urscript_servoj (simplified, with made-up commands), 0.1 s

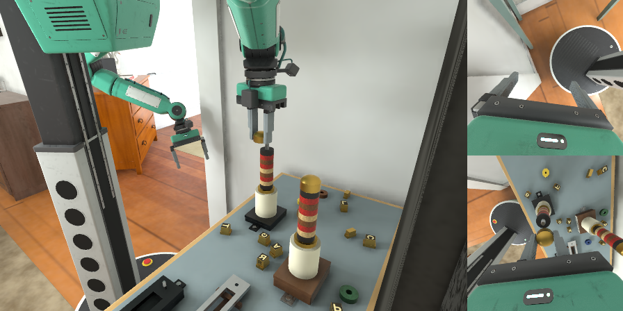R joints 83 35 -113 118 71 -70 -141, 444 -122 1026, 1 -1 -100, 75 -67 1, 34. L joints -49 4 8 113 34 -51 97, 166 264 777, 29 -28 -92, -88 -46 -14, 110. Torso joints 861. Base. Camera 451 -747 1254, -11 91 -40, 99 10 -3
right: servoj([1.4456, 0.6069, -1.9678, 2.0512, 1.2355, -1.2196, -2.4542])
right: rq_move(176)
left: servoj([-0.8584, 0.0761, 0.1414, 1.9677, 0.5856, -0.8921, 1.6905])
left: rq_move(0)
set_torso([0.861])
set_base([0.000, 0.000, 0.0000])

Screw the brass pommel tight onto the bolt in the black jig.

right: servoj([1.4449, 0.6000, -1.9655, 2.0432, 1.2389, -1.2198, -2.4559])
right: rq_move(255)
set_base([0.000, 0.000, -0.0002])
